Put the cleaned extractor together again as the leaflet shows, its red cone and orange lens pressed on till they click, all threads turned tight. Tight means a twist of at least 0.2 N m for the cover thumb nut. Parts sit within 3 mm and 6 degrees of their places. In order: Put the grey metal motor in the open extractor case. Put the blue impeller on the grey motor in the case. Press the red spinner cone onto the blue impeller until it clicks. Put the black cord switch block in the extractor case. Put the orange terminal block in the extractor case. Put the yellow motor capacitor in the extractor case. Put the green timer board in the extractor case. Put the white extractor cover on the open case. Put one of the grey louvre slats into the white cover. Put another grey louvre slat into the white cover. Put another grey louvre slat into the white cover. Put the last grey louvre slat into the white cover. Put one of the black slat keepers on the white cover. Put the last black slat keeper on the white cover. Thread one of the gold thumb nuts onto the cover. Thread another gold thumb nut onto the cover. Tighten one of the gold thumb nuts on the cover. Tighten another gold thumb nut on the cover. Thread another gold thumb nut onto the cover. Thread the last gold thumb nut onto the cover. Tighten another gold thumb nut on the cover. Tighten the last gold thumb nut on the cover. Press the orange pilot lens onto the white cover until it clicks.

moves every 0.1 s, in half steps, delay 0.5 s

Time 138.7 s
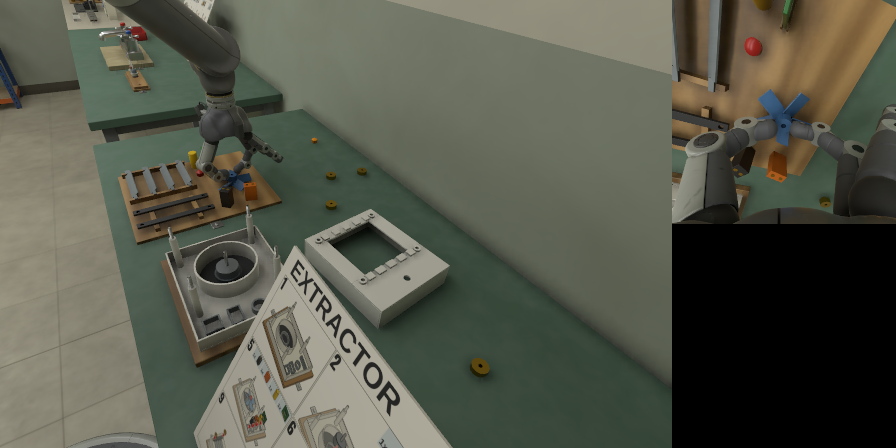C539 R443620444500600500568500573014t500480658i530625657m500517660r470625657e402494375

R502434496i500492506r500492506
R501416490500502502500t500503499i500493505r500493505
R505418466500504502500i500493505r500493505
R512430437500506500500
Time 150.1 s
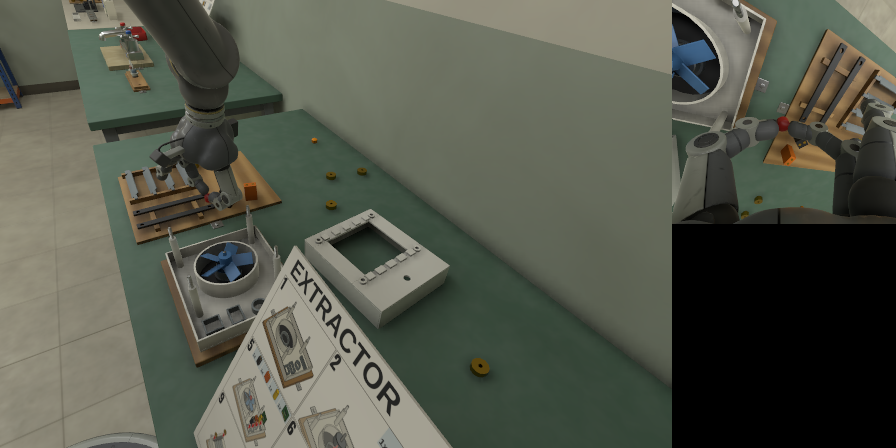C539 R445604395484598513423479561010t500481658i530606671m500515660r470607670e427461330

R520522458
R505528486
R500522500e513510515
R500512500e505504513
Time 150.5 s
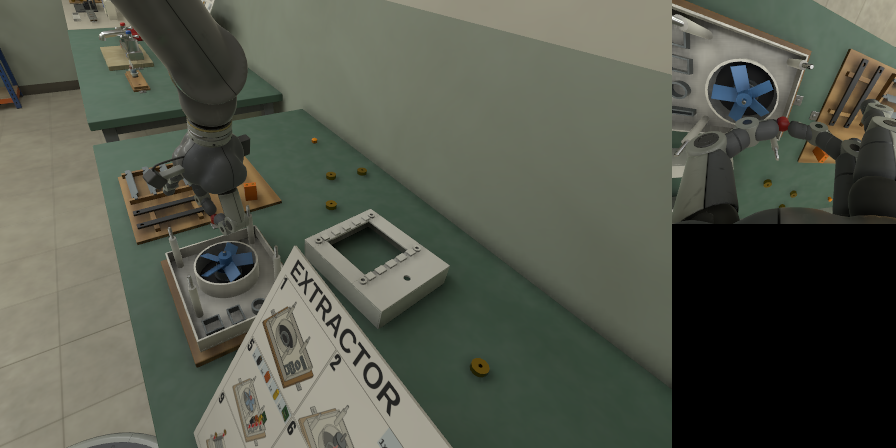C539 R453601377485598516430478568010t500481658i530606671m500515660r470606671e426455317

R500506500e501502506
hold
hold
R500500500
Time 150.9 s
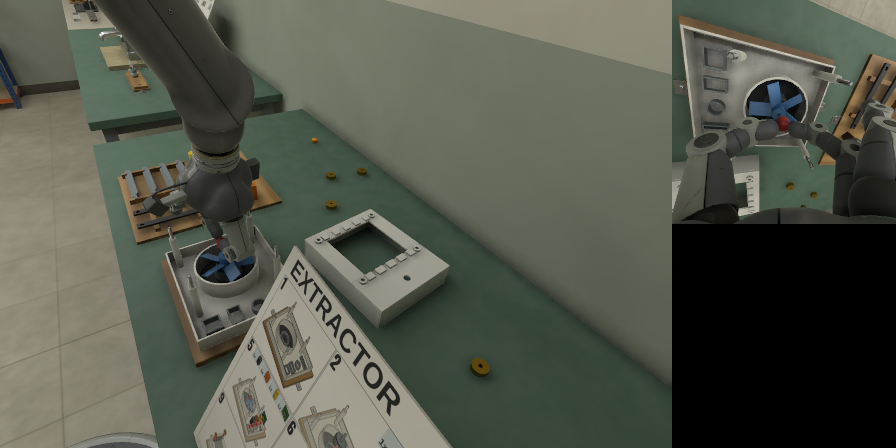C539 R459604365486598516435479573010t500481658i530606671m500515660r470606671e429456313

hold
hold
hold
hold
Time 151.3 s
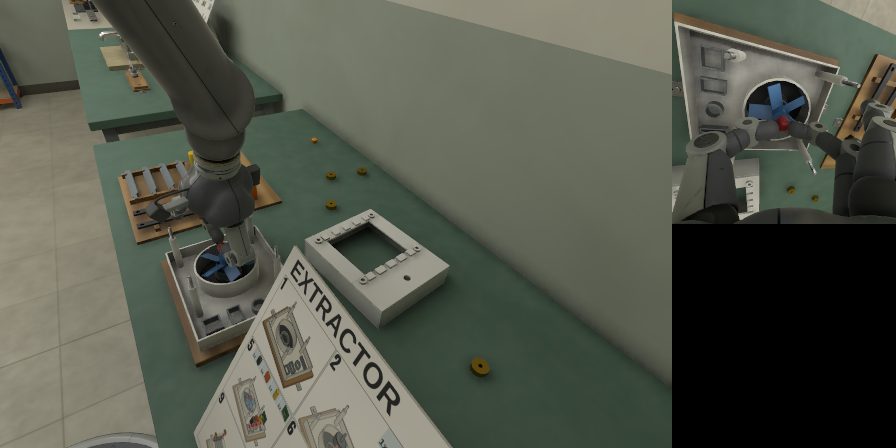C539 R459607365486598516435479573010t500481658i530606671m500515660r470606671e430457315

hold
R500500502498500500500
R500502502496500498500
hold
R500504500
R502506498
R500508500
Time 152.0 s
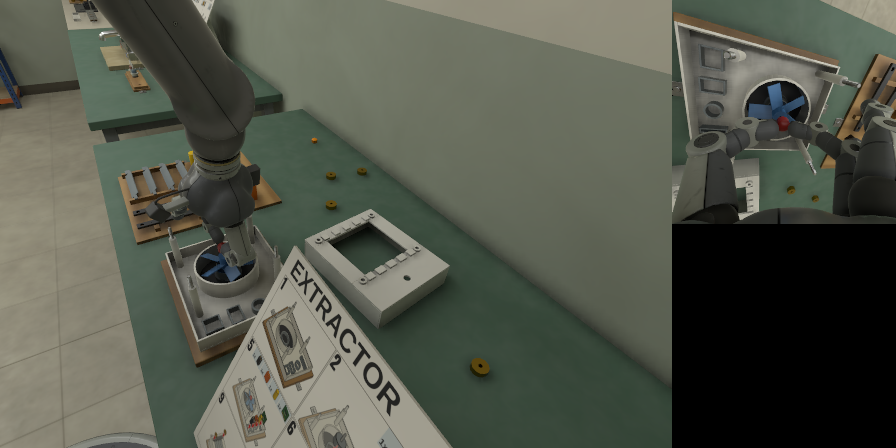C539 R459607365486598516435479573010t500481658i530606671m500515660r470606671e430457315

R500508500
R498508500
hold
R500502500
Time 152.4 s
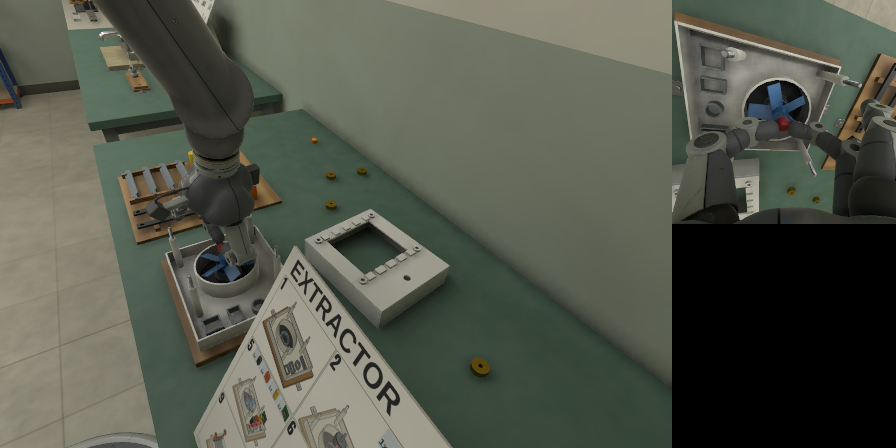C539 R459607365487598514435481574010t500481658i530606671m500515660r470606671e430457317

hold
hold
R500504500
R500510500
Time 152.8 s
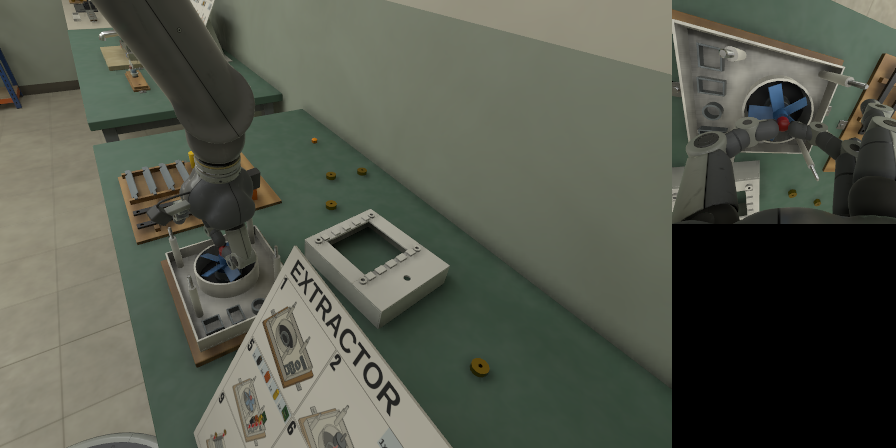C539 R459609365487598514435481574011t500481658i530606671m500515660r470606671e431458317

R500514500
R500518500
R500516500
hold
R500506498
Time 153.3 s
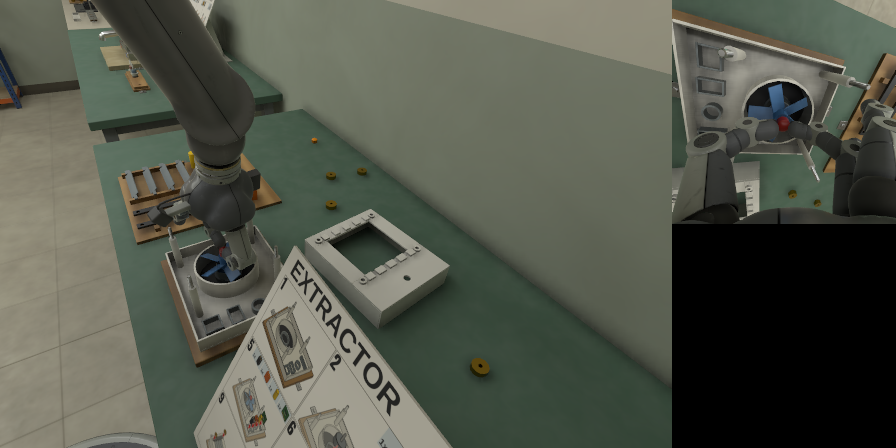C539 R459610365487598514435481574010t500481658i530606671m500515660r470606671e431458317

R500500498
R500494498
R500490498
R500490500
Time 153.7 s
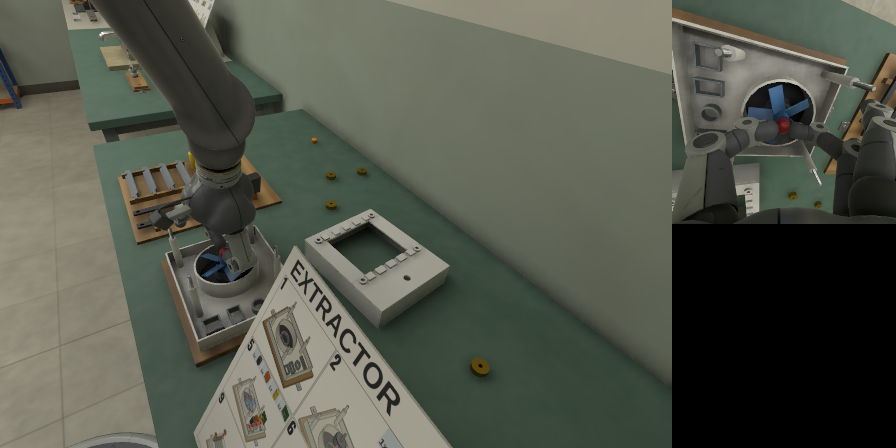C539 R459611365487598514435481574011t500481657i530606671m500515658r470606671e433459318

R500494500
hold
R500498502
hold
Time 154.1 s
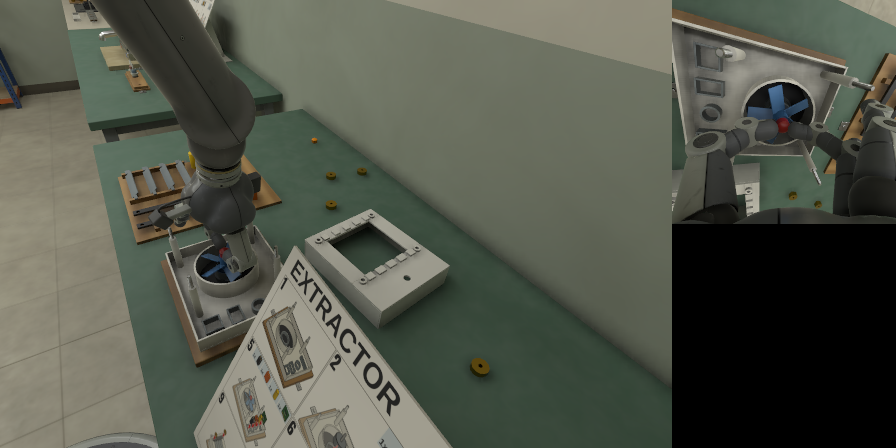C539 R459611365487598514435481574011t500480658i530606671m500515658r470606671e432459317

hold
hold
R500502498500504500500
R500504498500508500500
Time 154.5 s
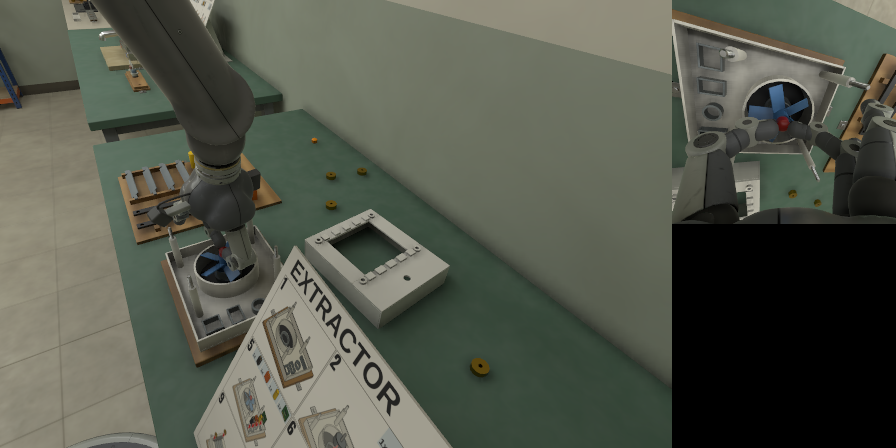C539 R459609365487598514435481574010t500481658i530606671m500515660r470606671e431458317

hold
hold
hold
R500498500t500501499m500498499
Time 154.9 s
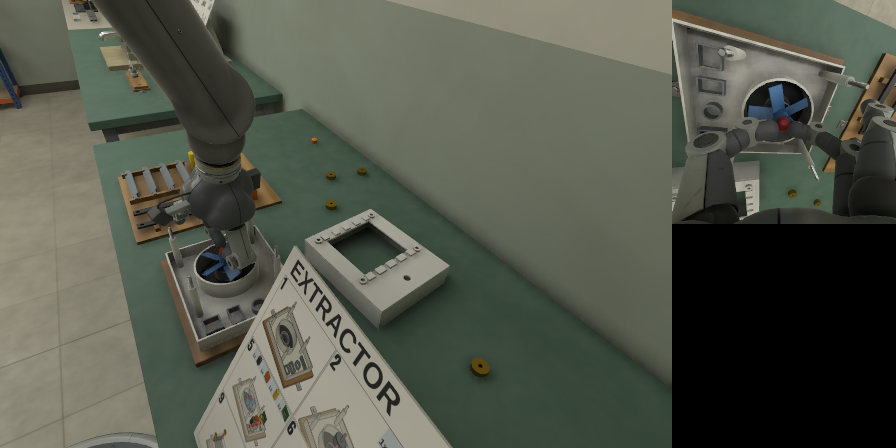C539 R459609365487598514435481574010t500481658i530606671m500515660r470606671e431458317

Rt500499500m500499500
R500496500t500498500m500502500
R500494500t500497500m500503500
R500484500t500496500m500505500
R500474500t500497500i500508495m500505500r500508495
R500468500t500499500i500513491r500513491
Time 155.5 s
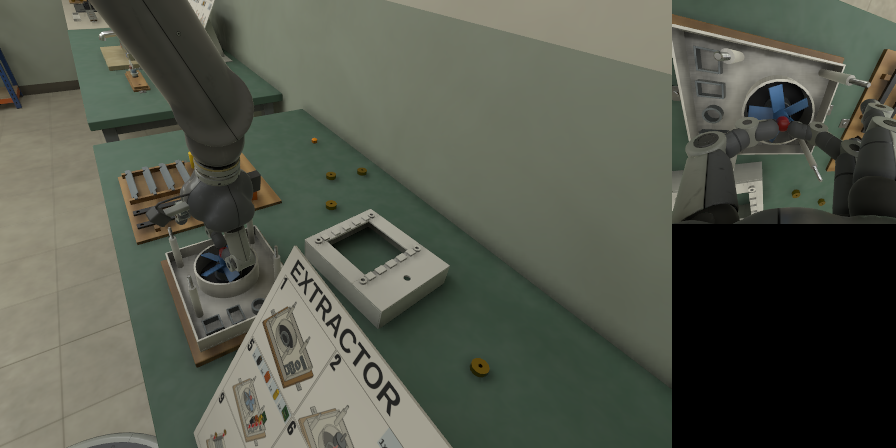C539 R459610365488598514438481576010t500481658i530606671m500515660r470606671e431458317

R500470500i500514490r500514490
R500482500i500511491r500511491
Ri500507494r500507494
Ri500505496r500505496
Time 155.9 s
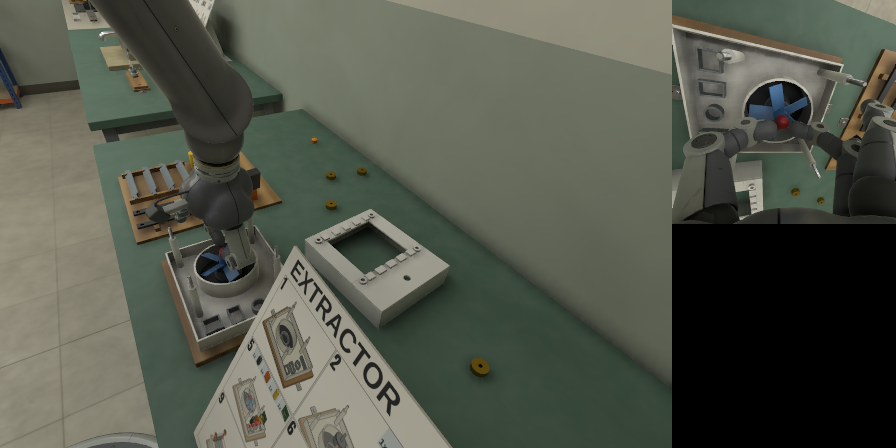C539 R459608365488598514438481576015t500479658i530606671m500517660r470606671e430457317

hold
hold
Rt500492508m500508507
Rt500473519m500529518
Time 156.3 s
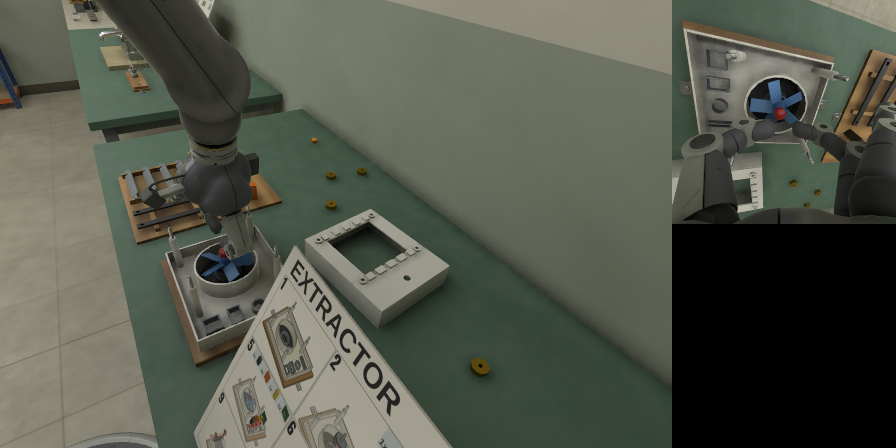C539 R459602365488598514438481576020t500477658i530620661m500521660r470620661e426454314

Rt500447521m500548520
Rt500443512m500555511
Rt500453501
Rm500525497
Rt500487496
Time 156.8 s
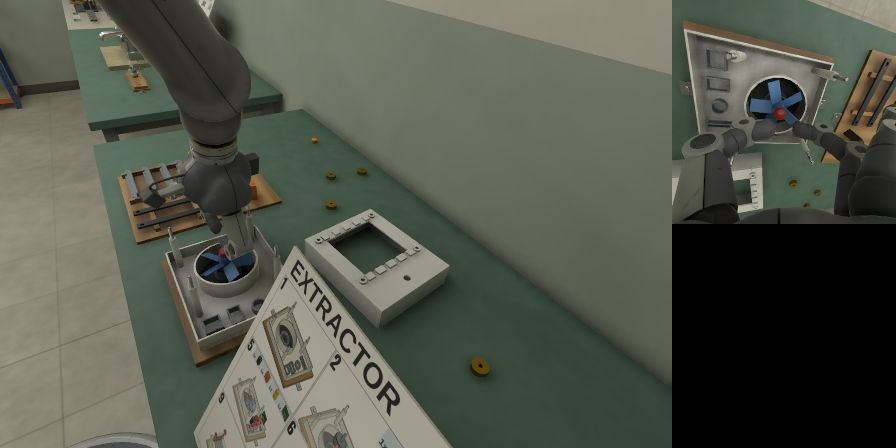C539 R459602365488598514438481576022t500476659i530625657m500522662r470625657e426454314

hold
R500496502t500502499m500497499
R497478508498504502500t500511500m500489500
R496460522496510504500t500513500m500489500
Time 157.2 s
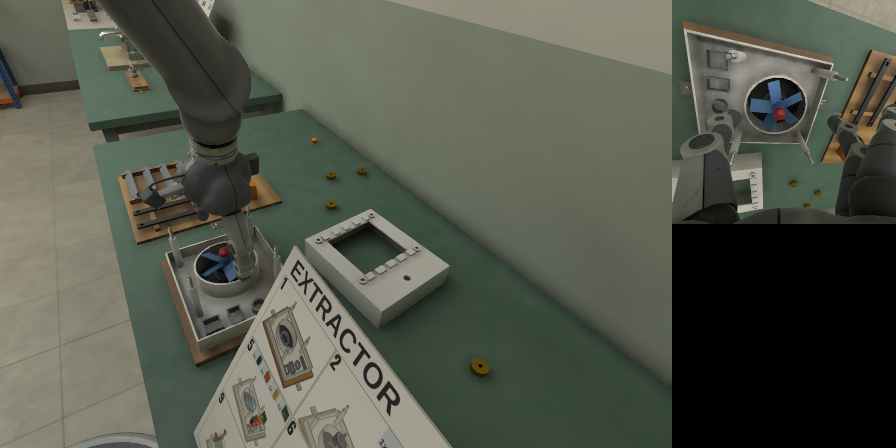C539 R459602365488598514438481576135t500421679i530625657m500579681r470625657e426454314

R489468553489524507500t500511500m500489500
R483488585485536513500t500508499m500490499
R481502605482540516500t500506499m500490499
R481508605484542519500t500505500m500489500
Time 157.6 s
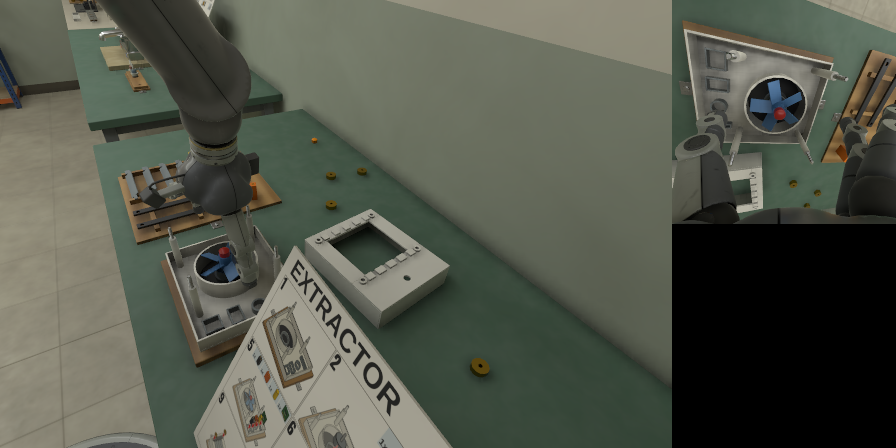C539 R459602365488598514438481576152t500410676i530625657m500589679r470625657e426454314

R480508602486544519500t500506500m500488500
R480508602488544521500t500507500m500488500e517548572
R477510604492542521500t500508500m500488500
R480512600494540521500t500509500m500488500
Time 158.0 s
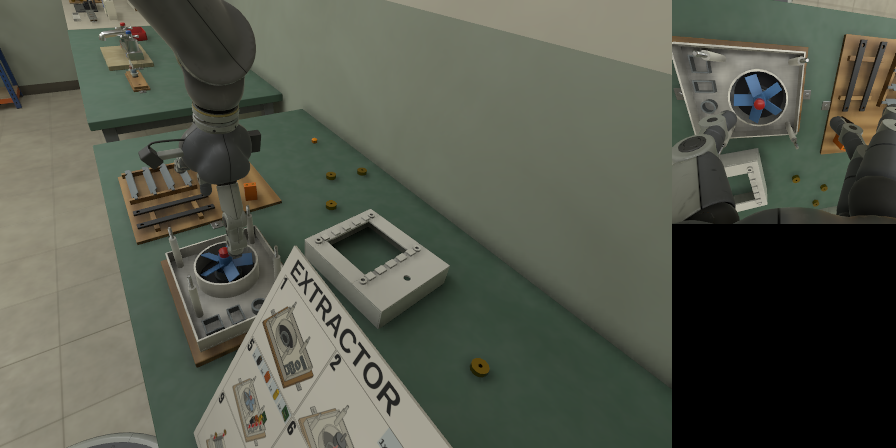C539 R457596373485598511449483584130t500422676i530625657m500576679r470625657e423455320

R483518591496538520500t500509500m500488500
R486526577498532518500t500509500m500488500
R492532543501518512500t500509500m500488500
R499532514t500509500m500488500
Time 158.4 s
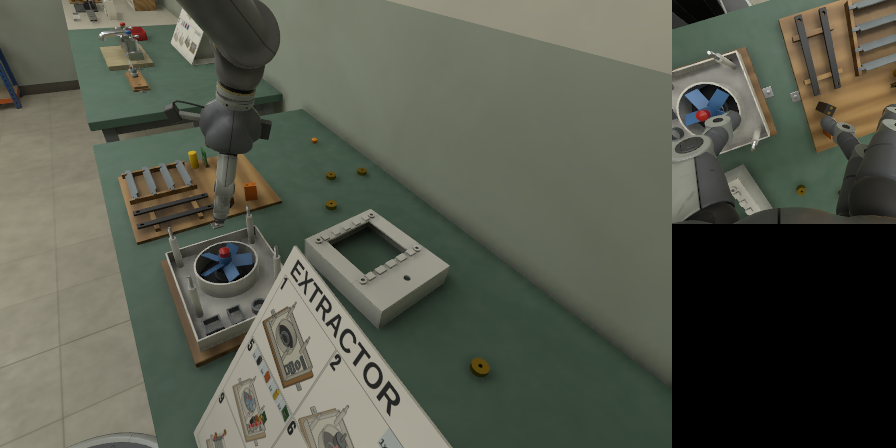C539 R452597396474596505482490598111t500428676i530625657m500562678r470625657e427465337

R500522500504502500500t500509500m500488500
R500512498t500509500m500488500
R500506498t500511500m500495500
Rt500512500m500495500
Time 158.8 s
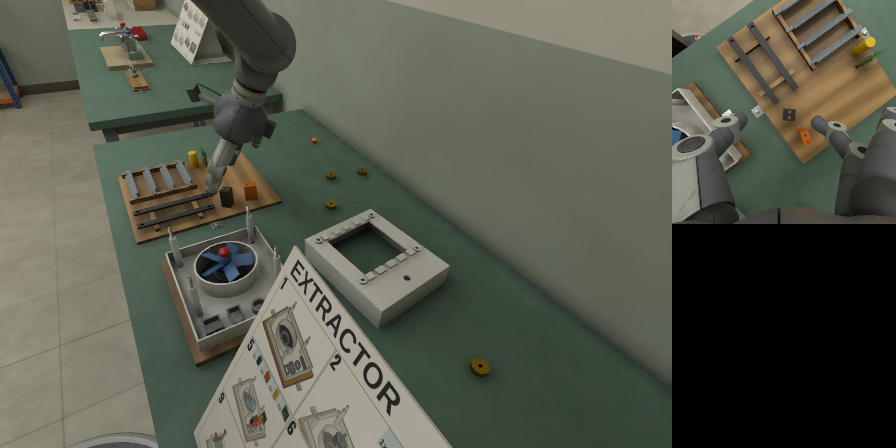C539 R447601419460591509515497599085t500439676i530625657m500546678r470625657e431477349

R502502498t500512500
Rt500512500
Rt500513500
Rt500502499i500499501m500495499r500499501
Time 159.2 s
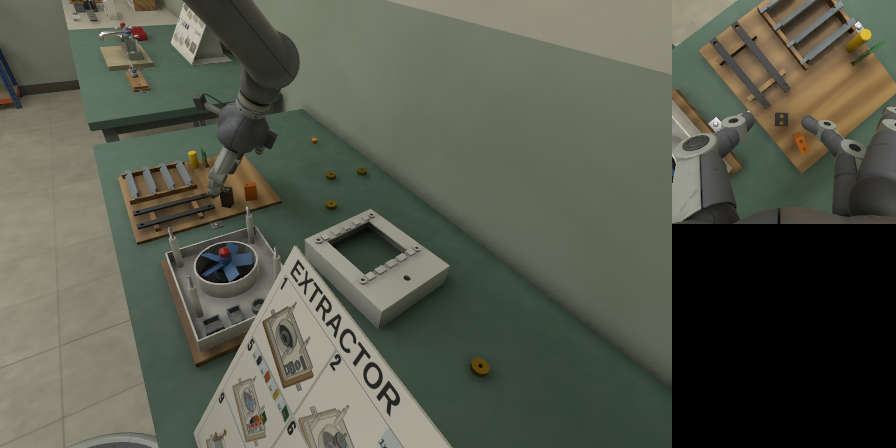C539 R447607421459590511518496598061t500448676i530625657m500533678r470625657e434480351

Rt500503500i500500499m500499500r500500499
Rt500502499m500498499r500499500
R500502500t500504500m500502500r500501499
R500514500t500502499i500502498m500498499r500500501
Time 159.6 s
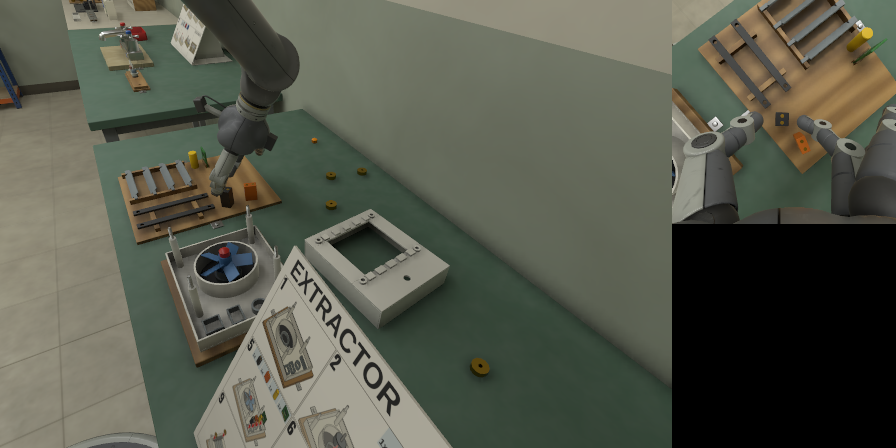C539 R447607421459590512518496598044t500461676i530625657m500528678r470625657e434480350

R498526500498500498500t500503499i500500499m500496499r500497503
R498534500498502498500i500498502m500495499r500493506
R498532500i500497503r500493506
R498518500t500501501i500504497m500505501r500503497
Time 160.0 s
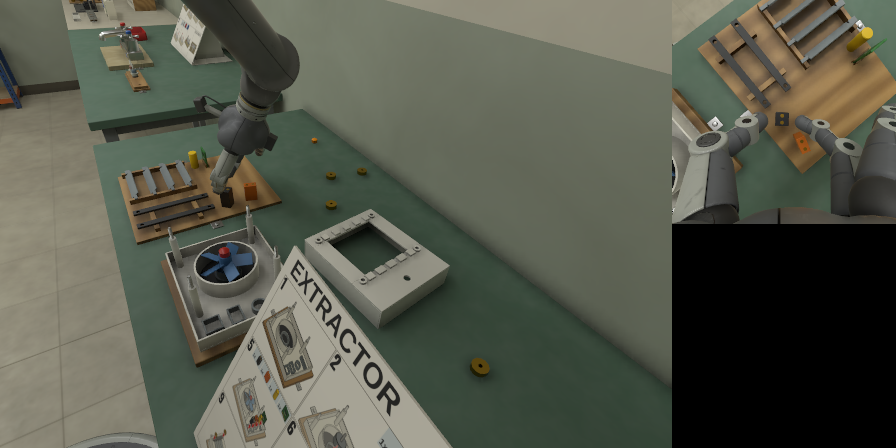C539 R447607421459590512518496598036t500466676i530622659m500526678r470623657e434480350

R500506500i500505495
Ri500507494
Ri500506495m500502501
Rt500504500m500497501
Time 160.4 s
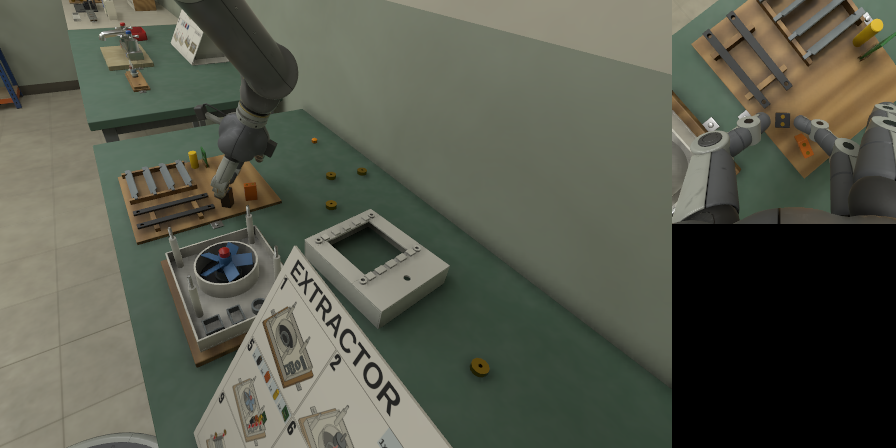C539 R447612421460591511519496598030t500469675i530617663m500523677r470621660e435483352

Rt500505500m500496500
Rt500505500m500495500
Rt500505500m500494500
Rt500505500
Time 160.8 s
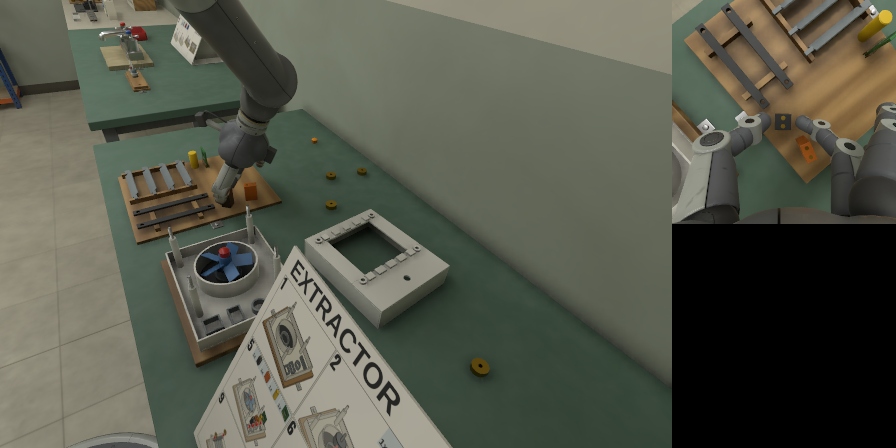C539 R447615421460591511519496598033t500470676i530621660m500527678r470624658e435484353

Rt500505500m500495500
Rt500505500m500494500
Rt500502499i500499500m500496498r500499501
R500496500i500497503m500495498r500496504
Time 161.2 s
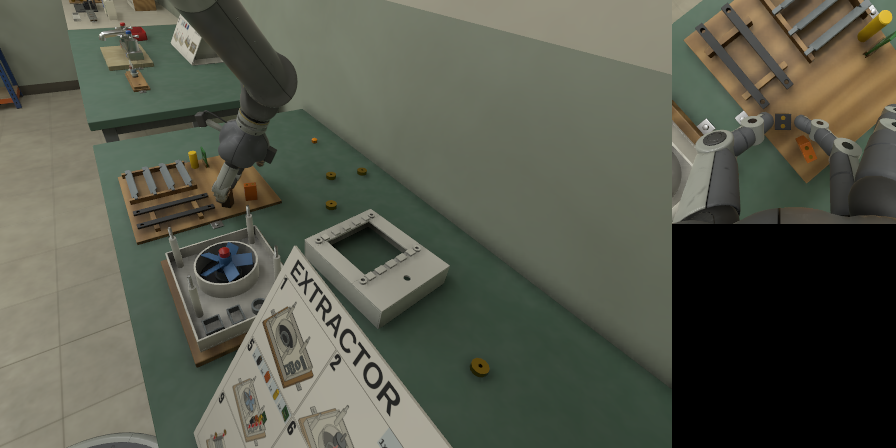C539 R447615421460591511519496598027t500474676i530624657m500524678r470624657e435484353

R500482498i500496504r500495505
R501464492500502500500i500497502r500493506
R504456464500510500500i500497502r500493506
R509456433500518500500
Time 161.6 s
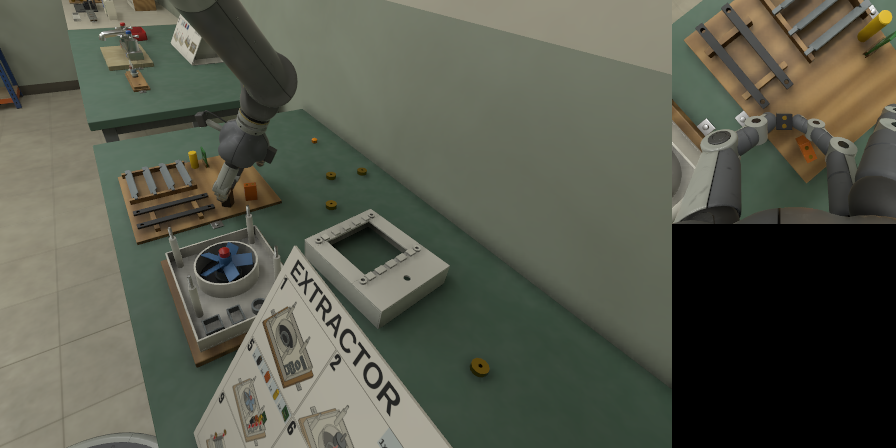C539 R447615421460591511519496598018t500478676i530624658m500520679r470624657e435484353

R515462411500524502500
R516466401500528502500t500503499i500504497r500500499e482442436
R514470399498528500500
R514470399498528500500i500504497r500501499
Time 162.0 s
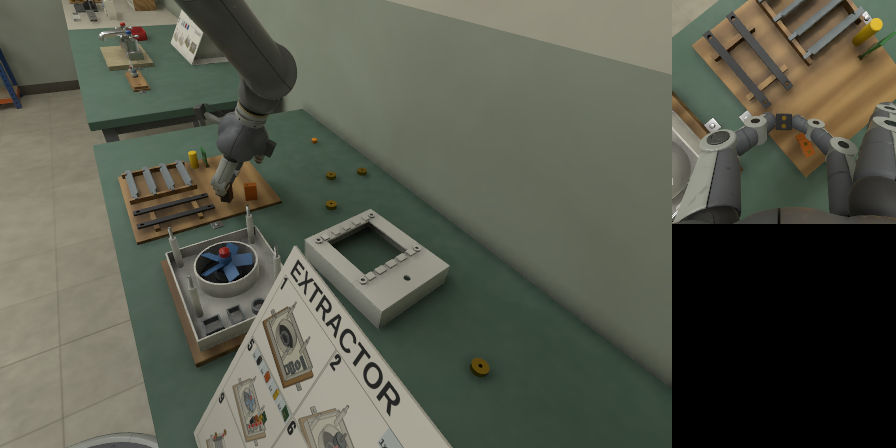C539 R447609420460591512521496598019t500477676i530617664m500519678r470619662e434481351

R516470399500528502500r500495503
R516470399500528502500
R514470399498528502500
R514470399498526500500
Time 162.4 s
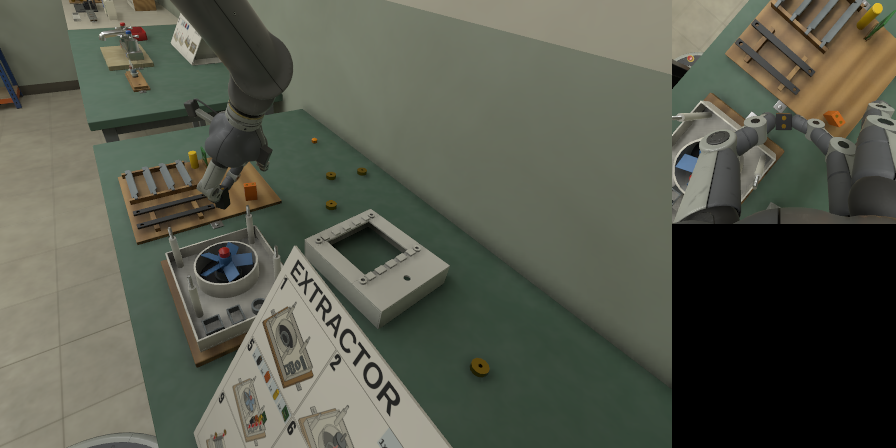C539 R450601400463591520539496592019t500477676i530613667m500519678r470615665e431468338

R516470399498526500500
R516470399498528502500
R514470399500528502500
R516474399500528500500
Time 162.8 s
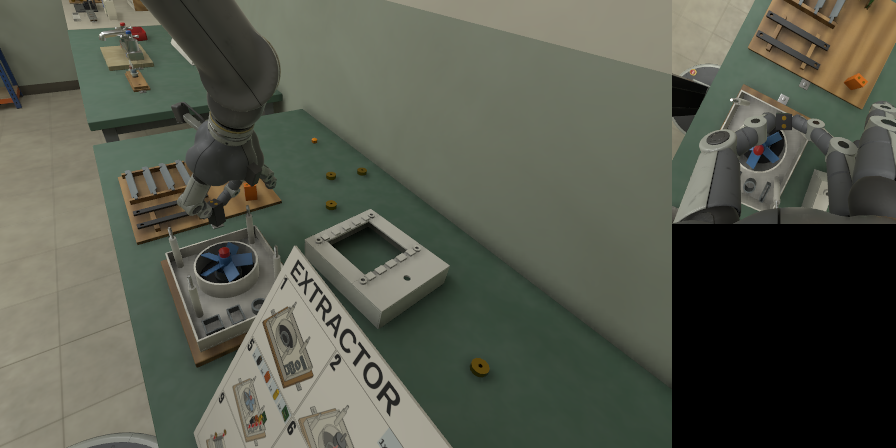C539 R453595378468591528559495581019t500478676i530615665m500519678r470611667e426457323

R515490407498526500500
R512512421498522502500
R509542449498512502500
R504564476498506502500
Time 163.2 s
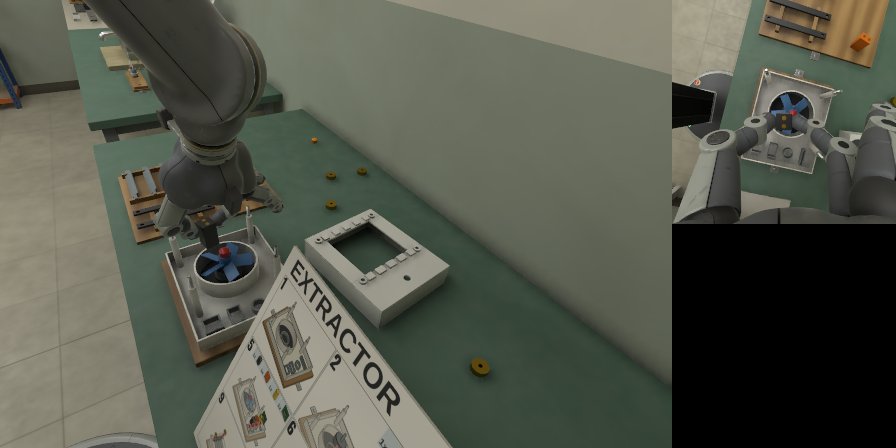C539 R457588356475591534575495566019t500478676i530615665m500519678r470610667e418450309

R503570492
R500568498
R500554498
R500540500
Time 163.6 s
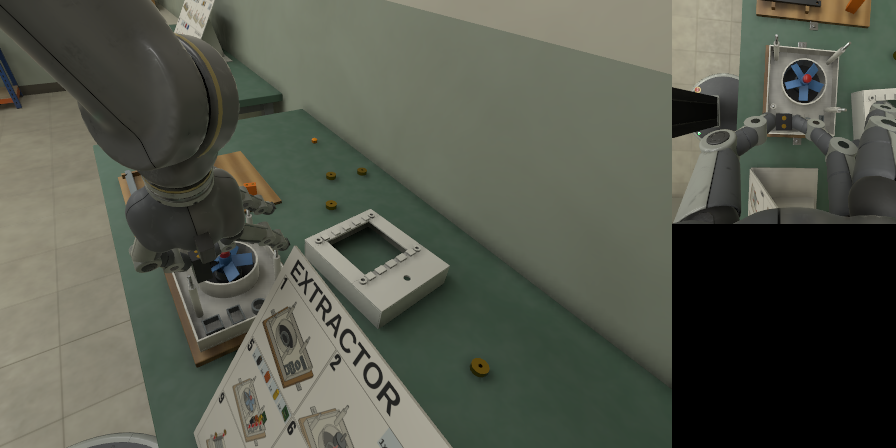C539 R460588337482591538586495551019t500478676i530615665m500519678r470610667e412446300

R500524500
R500514500
hold
R500502500
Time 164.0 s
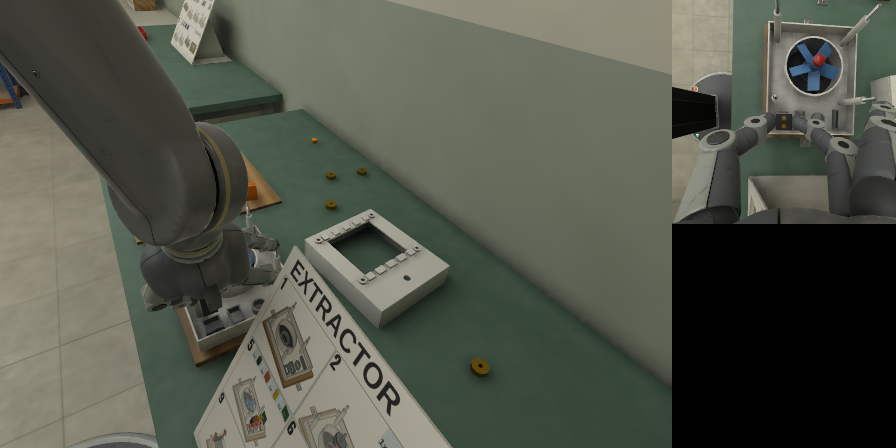C539 R460603335481591538586497550019t500478676i530615665m500519678r470610668e426452304

hold
hold
R500500500
hold
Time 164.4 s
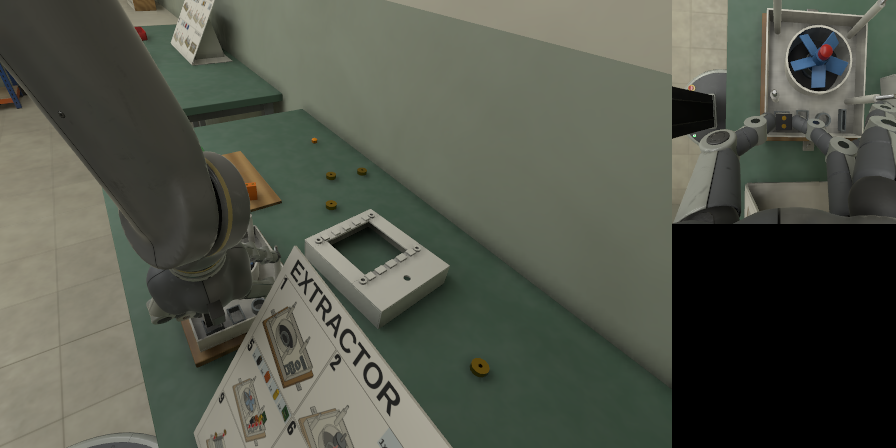C539 R460608335482591538586496550019t500478676i530615665m500519678r470610668e432455305

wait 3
R498504500500500498500
R496508498502500496500
R498508498
R500506500
R500506502
R500510500
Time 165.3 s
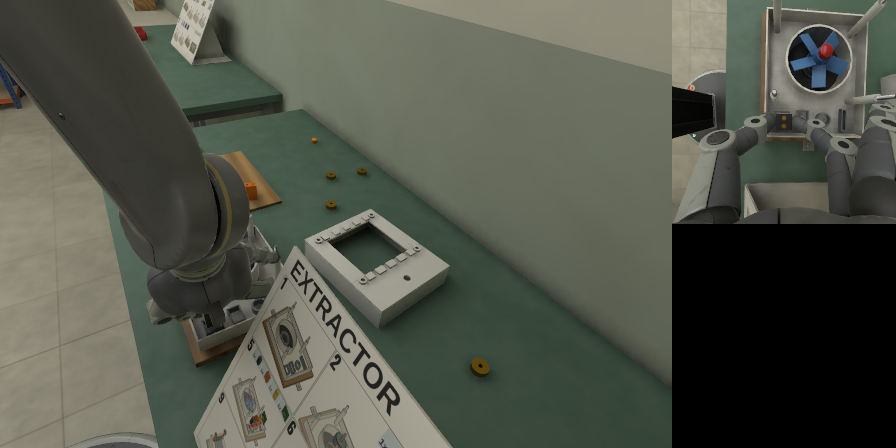C539 R460608335482591538586496550019t500478676i530615665m500519678r470610668e432455305

R500514498
R500514500
hold
R500502500
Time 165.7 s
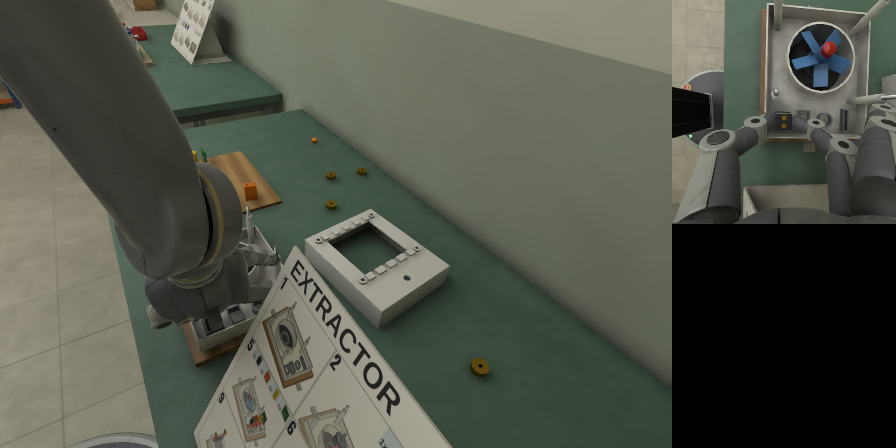C539 R460610335483591539586494550019t500478676i530615665m500519678r470610668e433456304

hold
hold
R500498500t500502500i500501499m500497499
Rt500501500m500499500
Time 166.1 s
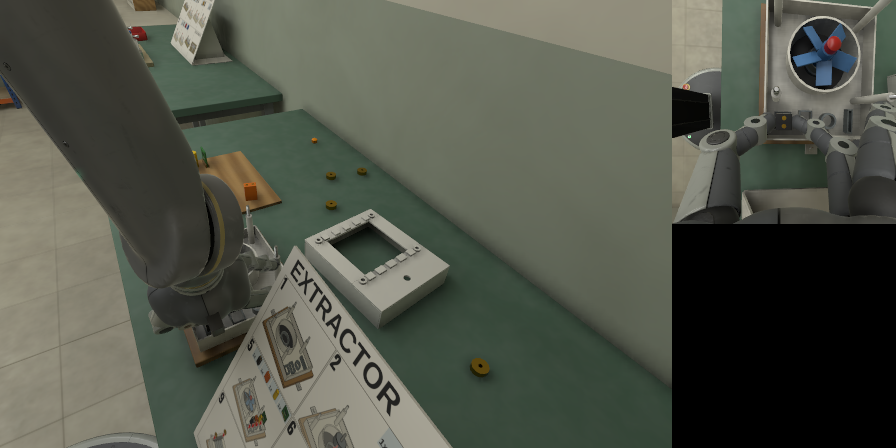C539 R460613335483591539586494550019t500478676i530615665m500519678r470610668e436458304

R500496500t500499500i500501500m500501500
R500492500t500498500i500501499m500502500
R500470500t500496500m500503500
R500444502t500495500m500504500
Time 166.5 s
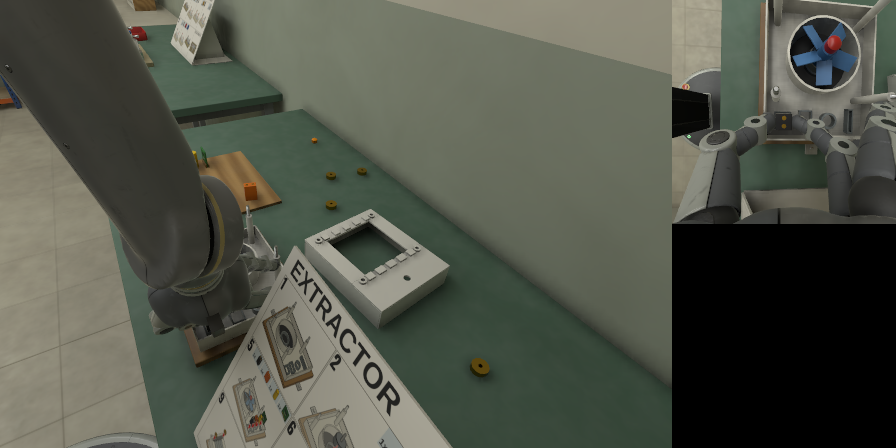C539 R460613335483591539586494550019t500478676i530615665m500519678r470610668e436458304

R499420512498500498500t500492500i500505496m500509500r500507495
R497410528496502498500i500508494r500510493
R498432562492504497500i500508493r500510493
R497466594488506497500i500506495r500508494
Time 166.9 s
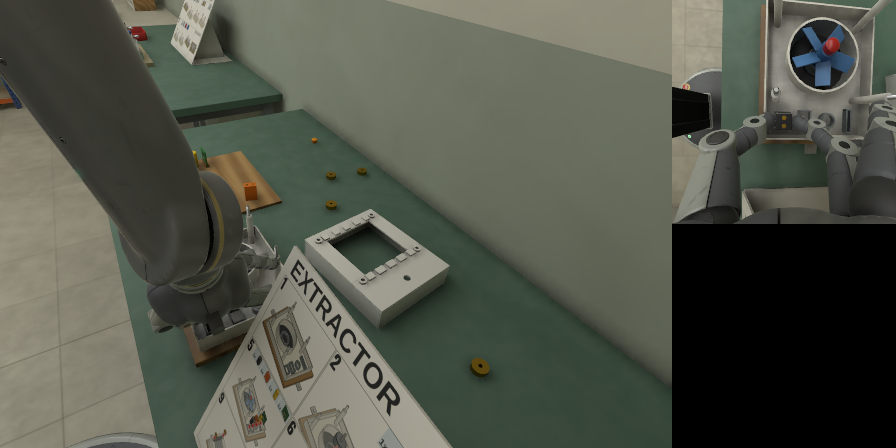C539 R460611335483591539586494550022t500476676i530614666m500521678r470610668e435457304

R499490612486508495500r500505496
R497500614486510495500i500502498r500504497
R495500612489510493500
R497500614489510493500
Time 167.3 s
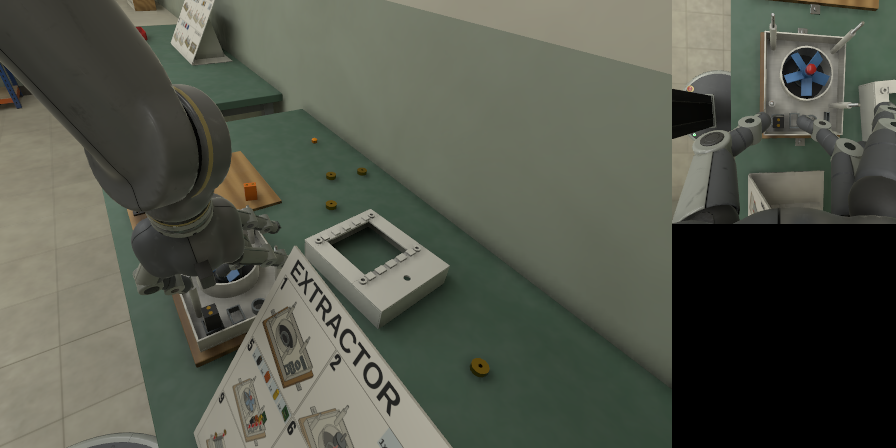C539 R460594339486592537587493549037t500469676i530620661m500529678r470617663e419449302

R497502614488508495500i500501499e488518575
R497502614486508495500e486524581
R495502614487510493500e484528581
R497502612487510493500e482534583
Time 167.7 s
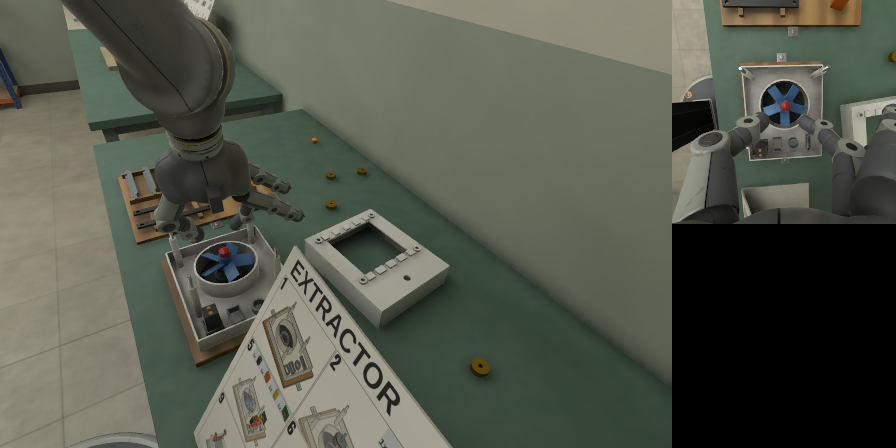C539 R459592363491596528590495544039t500468676i530624658m500530678r470624657e413448310

R497502610488510495500e481542585
R497504612488510495500e481548585
R497508610486508495500
R498514604488508495500
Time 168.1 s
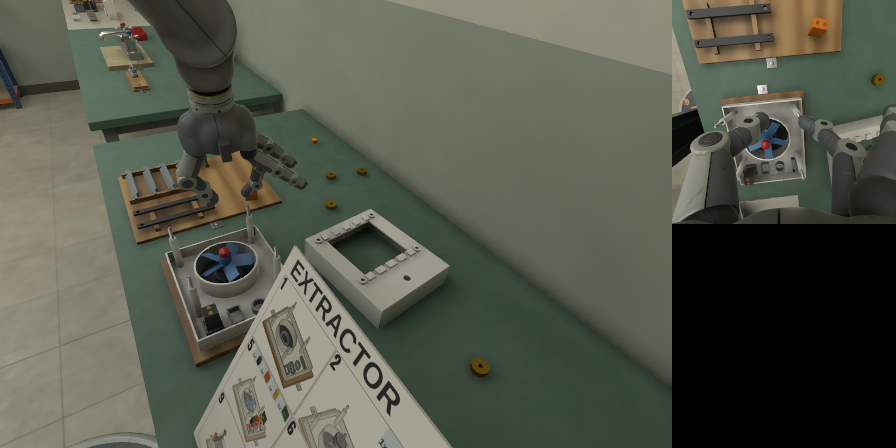C539 R459592388497598518592496538039t500468676i530624657m500530678r470625657e411452326

R498536582490506495500
R498554556494504497500
R501558528498502498500
R501548508
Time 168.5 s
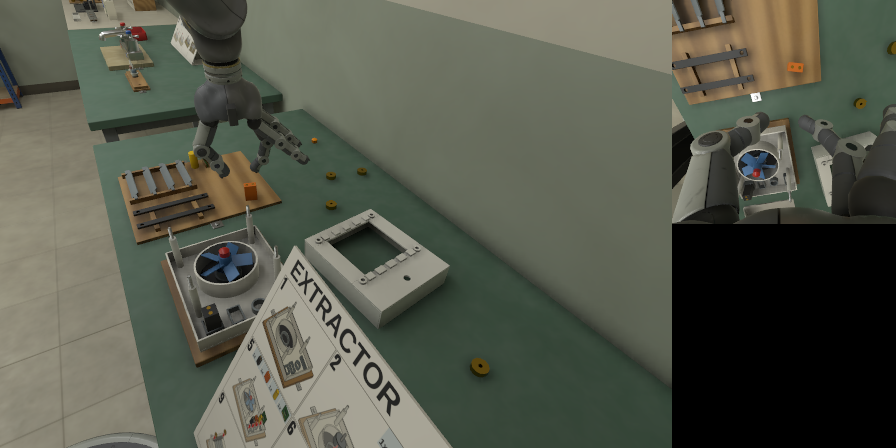C539 R458593412501600508595496531039t500468676i530625657m500530678r470625657e407462345

R500530498
R500516498
R502508498
hold
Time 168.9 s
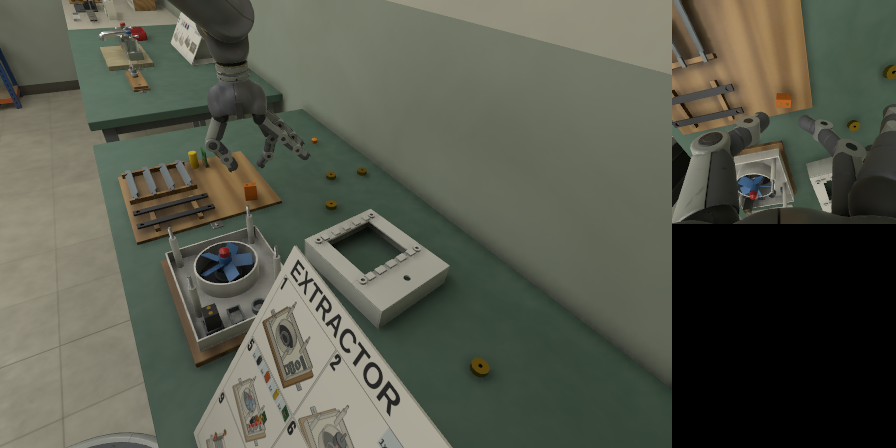C539 R458602428504600500596496528039t500468676i530625657m500530678r470625657e406476361

hold
R500500500
hold
hold
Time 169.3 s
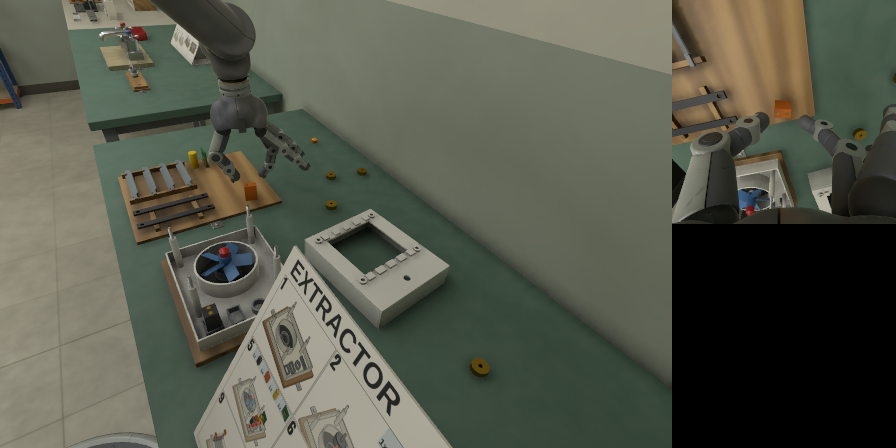C539 R458608429504600501596496528039t500468676i530625657m500530678r470625657e407480365

hold
R500514498
R500528498500502500500
R500534498
R500530500
R498518500
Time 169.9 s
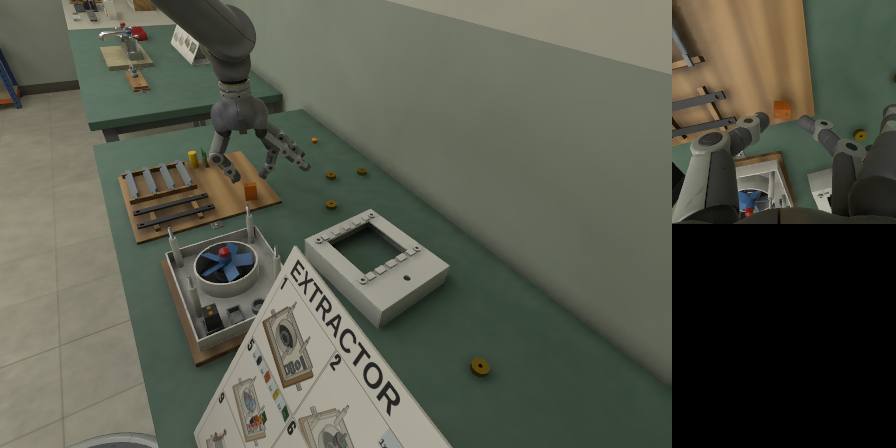C539 R458608429504600501596496528039t500468676i530625657m500530678r470625657e407480365

hold
hold
hold
Rt500506500m500494500
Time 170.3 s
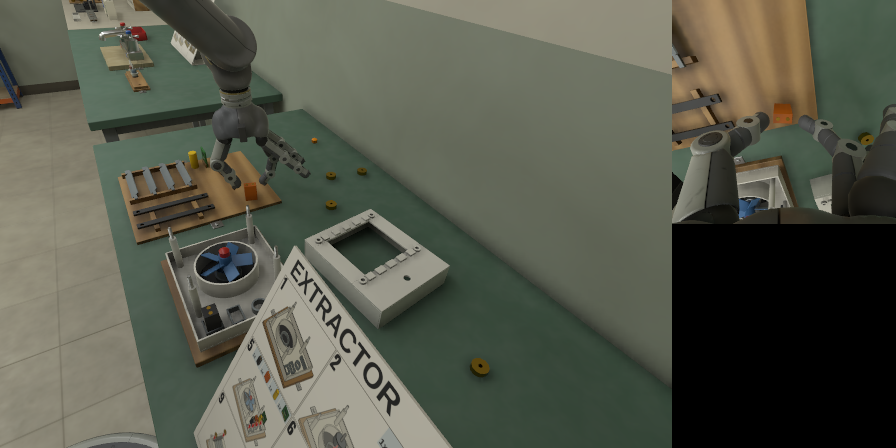C539 R458613429504600501596496527039t500468676i530625657m500530678r470625657e408483366

R500500500500500502500
Rm500494500
Rt500506500m500494500
Rt500505500m500494500
Rt500505500m500494500
